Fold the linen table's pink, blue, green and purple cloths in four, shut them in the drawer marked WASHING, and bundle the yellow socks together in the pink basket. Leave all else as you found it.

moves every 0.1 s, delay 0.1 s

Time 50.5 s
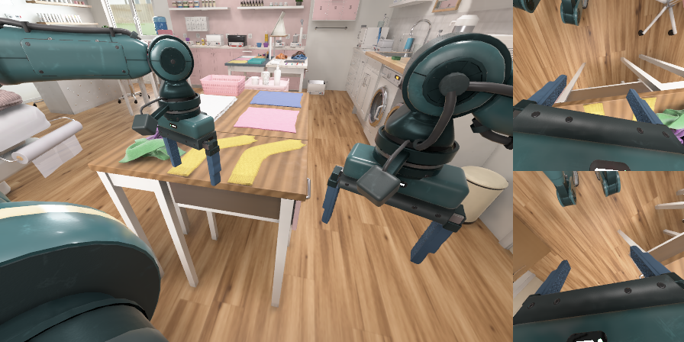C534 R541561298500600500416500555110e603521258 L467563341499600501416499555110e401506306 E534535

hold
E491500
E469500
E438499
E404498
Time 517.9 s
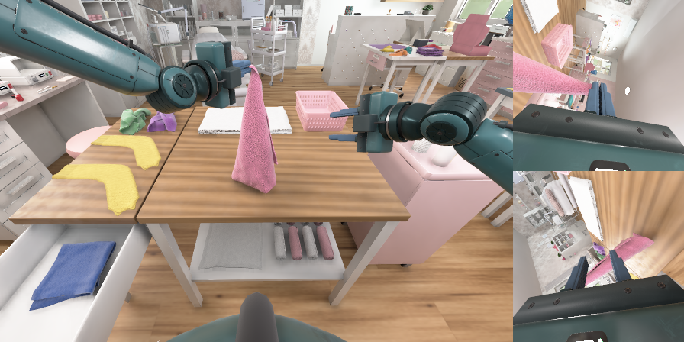C539 R544555362450544574501586450040e622562274 L494527380550503586500400504002e424485286 E500540

hold
hold
hold
hold
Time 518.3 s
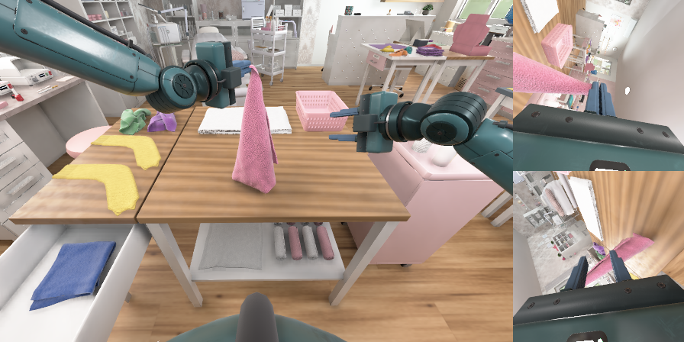C539 R544555362450544574501586450040e622562274 L494527380550503586500400504002e424485286 E500540

hold
hold
hold
hold
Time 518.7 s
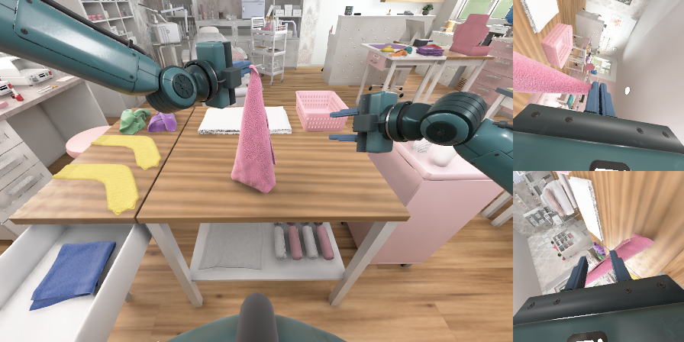C539 R544555362450544574501586450040e622562274 L494527380550503586500400504002e424485286 E500540

hold
hold
hold
hold
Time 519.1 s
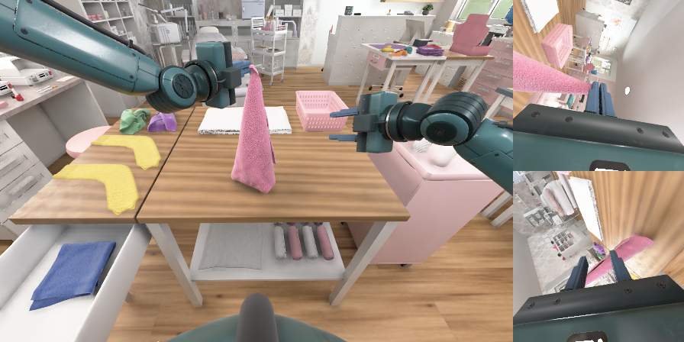C539 R544555362450544574501586450040e622562274 L494527380550503586500400504002e424485286 E500540

hold
hold
hold
hold
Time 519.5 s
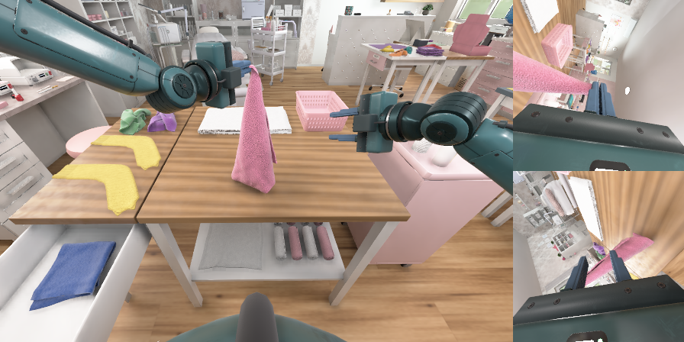C539 R544555362450544574501586450040e622562274 L494527380550503586500400504002e424485286 E500540

hold
hold
hold
hold
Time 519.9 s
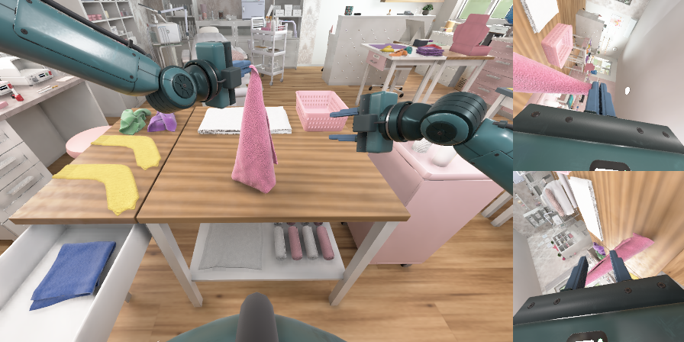C539 R544555362450544574501586450040e622562274 L494527380550503586500400504002e424485286 E500540

hold
hold
hold
hold
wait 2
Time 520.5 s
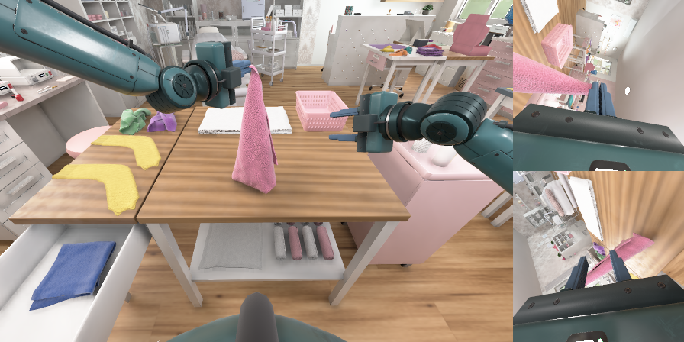C539 R544555362450544574501586450040e622562274 L494527380550503586500400504002e424485286 E500540

hold
hold
hold
hold
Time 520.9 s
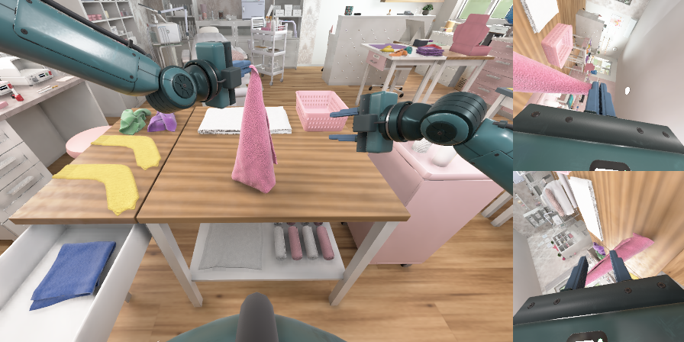C539 R544555362450544574501586450040e622562274 L494527380550503586500400504002e424485286 E500540

hold
hold
hold
hold
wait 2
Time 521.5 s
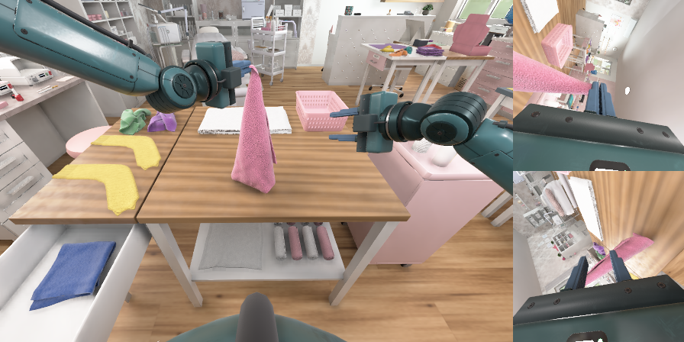C539 R544555362450544574501586450040e622562274 L494527380550503586500400504002e424485286 E500540

hold
hold
hold
hold
R500503499500501503490 L500500500498501500500
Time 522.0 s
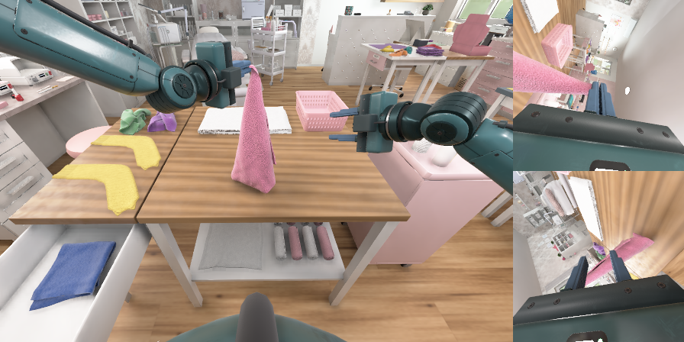C539 R544555362450544574501586450040e622562274 L494527380550503586500400504002e424485286 E500540

R499506497499502506500 L499500500495501500500
R497509496498502508500 L498499500492502500500
R497510495498503510500 L498499500490502500500
R497511495498503511500 L498499500489502499500
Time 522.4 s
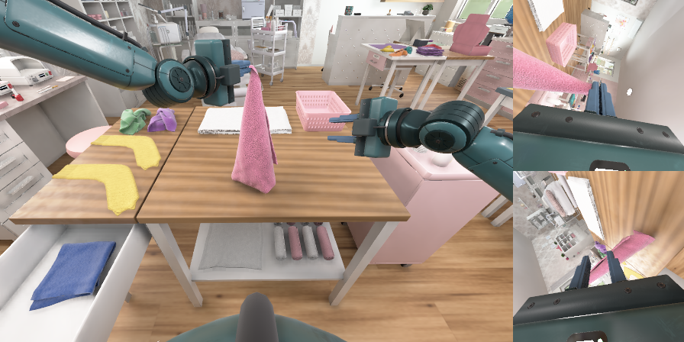C539 R544558361448541575491585448030e623565271 L493527380552510585500401512002e422483284 E500540

R496511494498503511500 L499500499489502500500
R496510495498503511500 L498499499489502500500
R496510495498503511500 L498499499489501500500
R496510496497503511500 L499500499489501500500
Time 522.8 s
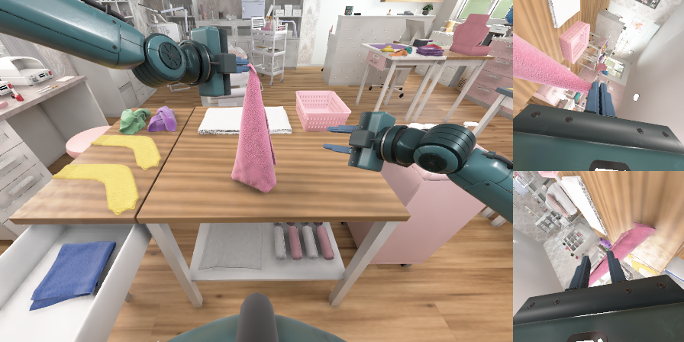C539 R542563359445534576475580446030e623569266 L492527380554524581499404528002e422481282 E500540

R495510497497503511500 L500500499489501500500
R495509498498503511500 L499500499489501500500
R495509498498503511500 L499500500489501500500
R495508499497503511500 L500499500491501499500
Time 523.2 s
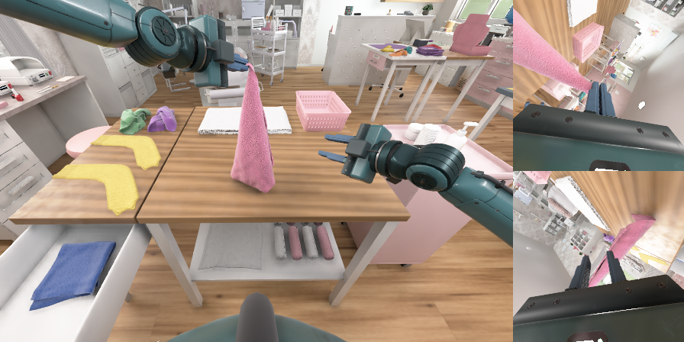C539 R540566358443528577460573444030e622574263 L492527379555536575500410543002e422480281 E500540

R494508500496503511500 L500499500494501499500
R494507500496502511500 L500499500497501500500
R495507500495502510500 L500498500
R495507500495502510500 L500496500499499500500
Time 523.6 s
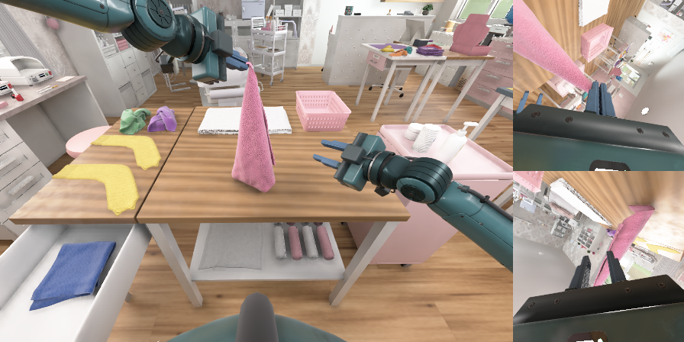C539 R538570358442524578447562442030e619580262 L492526380556542572500414550002e421481281 E500540

R494507500495501511500 L500495500
R493507500496501511500 L500495500e500500499
R493507501496502511500 L500495501500500501500e499501500
R493506501495502511500 L500493501
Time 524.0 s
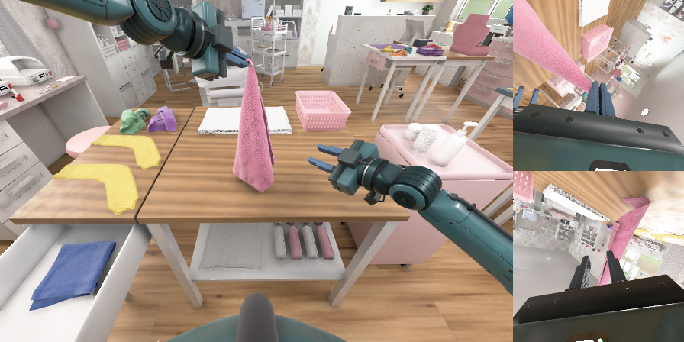C539 R535572358440520577437548439030e615585261 L492524380555542572499414551002e422480280 E500540

R494506500495502510500 L501492500499500500500
R493506501495501510500 L501491500499499500500
R492506501495501511500 L501490501e500499499
R492505502495502511500 L501490501
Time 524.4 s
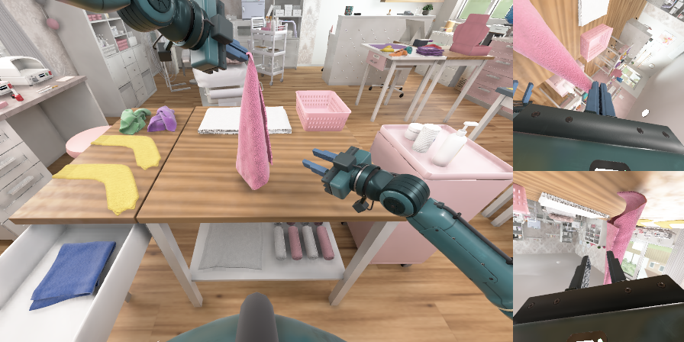C539 R533575358439516577429533437030e611591260 L492521380554543572499414552002e422479280 E500540

R492505502496502511500 L501490501499500500500
R492505502496502510500 L501489501
R492504502495501510500 L501489501
R492504503495501511500 L501489501500499500500
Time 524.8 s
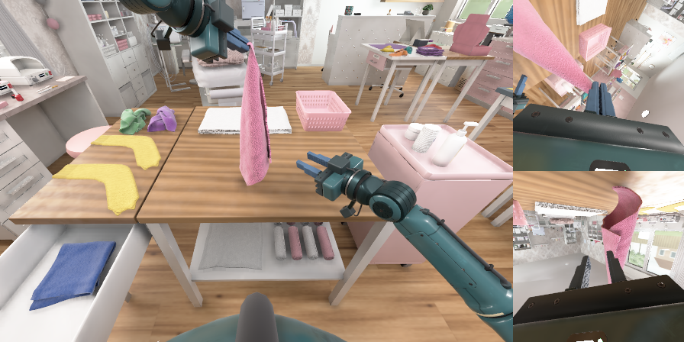C539 R529577359439512578424517437030e605596259 L493516380554544572500415552002e422479280 E500540

R492503503495502511500 L502488501e500500500
R493502502496502508500 L502490500499500501500e498502502
R495502502498501505500 L500494501e498502502
R498502502499500503500 L500497500e499501501
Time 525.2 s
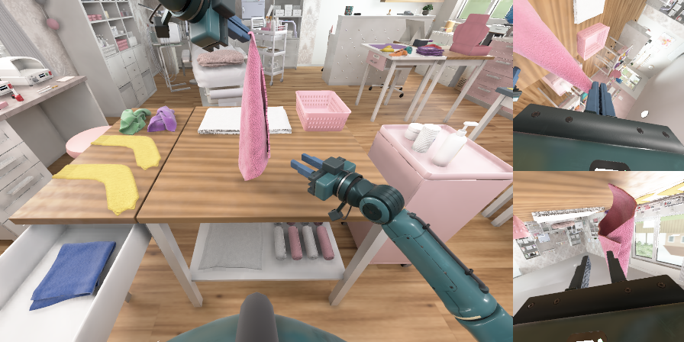C539 R526578360439509578421502438030e599600259 L493512381553545572500415553002e422480280 E500540

hold
hold
L500500500
hold
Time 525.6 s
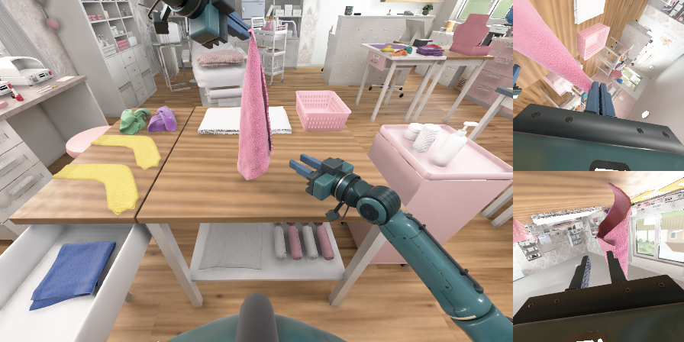C539 R526578361438508578421500438030e599600259 L493512381553545572500415553002e422480280 E500540

hold
hold
hold
hold
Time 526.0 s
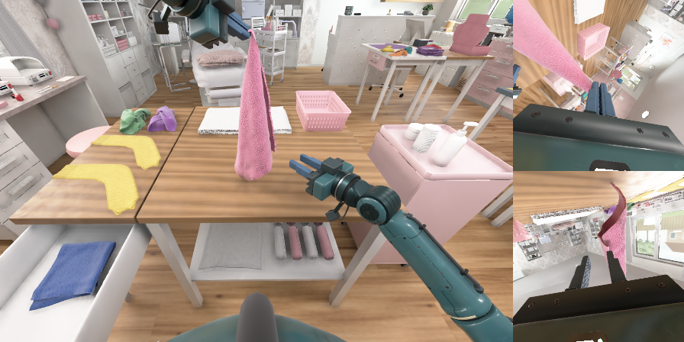C539 R526578360438508578421500438030e599600259 L493512381553545572500415553002e422480280 E500540

hold
hold
hold
hold
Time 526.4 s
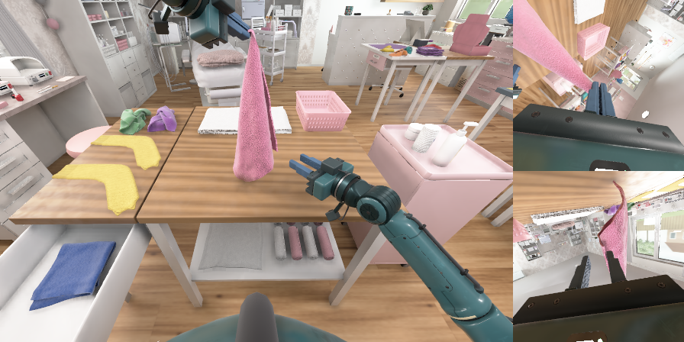C539 R526578360438508578421500438030e599600259 L493512381553545572500415553002e422480280 E500540

hold
hold
hold
hold
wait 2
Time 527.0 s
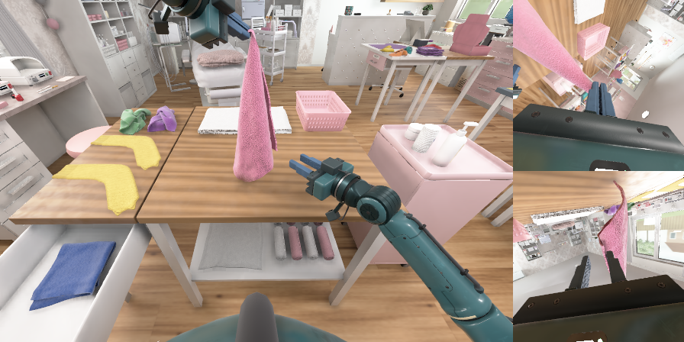C539 R526578360438508578421500438030e599600259 L493512381553545572500415553002e422480280 E500540

hold
hold
hold
hold
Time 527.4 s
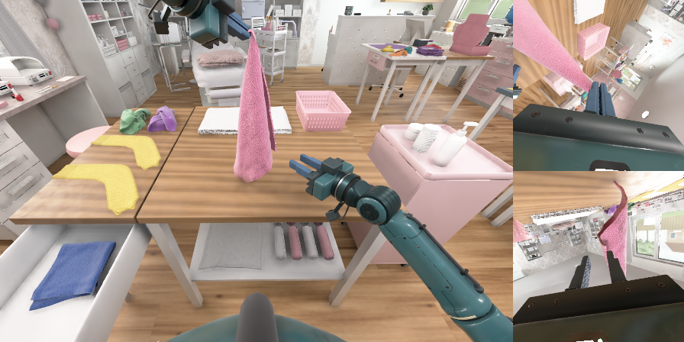C539 R526578360438508578421500438030e599600259 L493512381553545572500415553002e422480280 E500540

hold
hold
hold
hold
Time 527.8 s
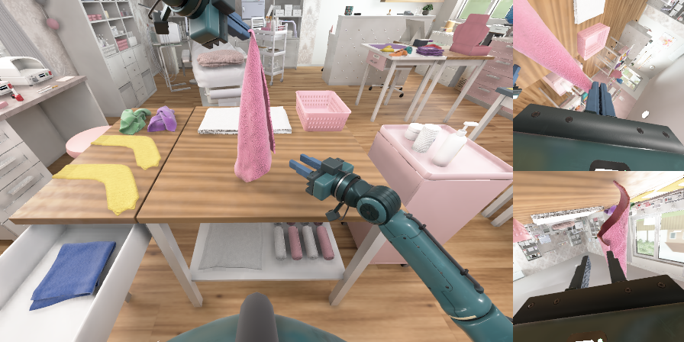C539 R526578360438508578421500438030e599600259 L493512381553545572500415553002e422480280 E500540

hold
hold
hold
hold
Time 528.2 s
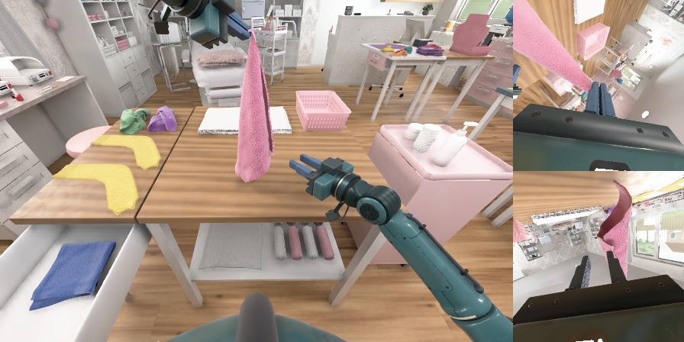C539 R526578360438508578421500438030e599600259 L493512381553545572500415553002e422480280 E500540

hold
hold
hold
hold
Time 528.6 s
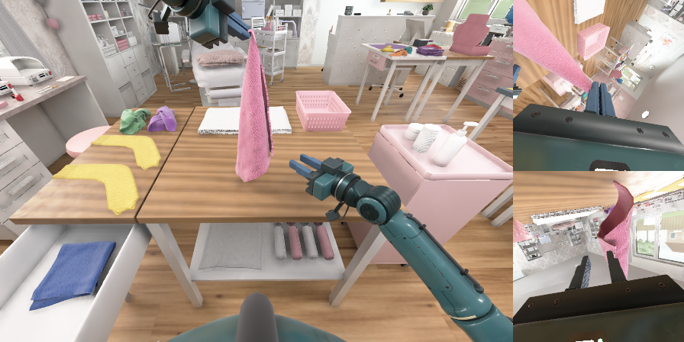C539 R526578360438508578421500438030e599600259 L493512381553545572500415553002e422480280 E500540

hold
hold
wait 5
Re509492503
Re520483507
